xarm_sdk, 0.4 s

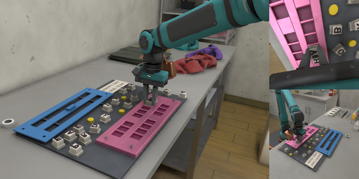R 598 -135 38, 0 0 -100, 97 23 0, 22. Camera 117 527 437, 59 -70 -40, -75 -66 4
arm.set_servo_cartesian([597.8, -135.1, 38.0, 179.9, -0.1, 103.0])
arm.set_gripper_position(170)

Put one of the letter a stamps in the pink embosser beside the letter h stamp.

arm.set_servo_cartesian([597.6, -134.5, 36.7, 179.9, -0.1, 103.0])
arm.set_gripper_position(301)
